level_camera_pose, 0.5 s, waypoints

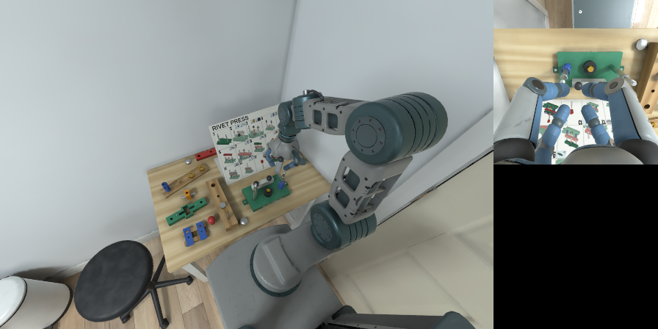R 132 596 463, -1 100 2, -95 -2 31, 34, tips 0 -26 157, 26 0 158, 0 27 157, -26 0 157. Base. Head -28 52. Camera 794, 0 79 62, 100 0 0
R533649366499600502405498531034t500500500i500500500m500500500r500500500 B500500500 E500500

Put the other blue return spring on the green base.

R484649365499600501405498531035t500499500 E501500
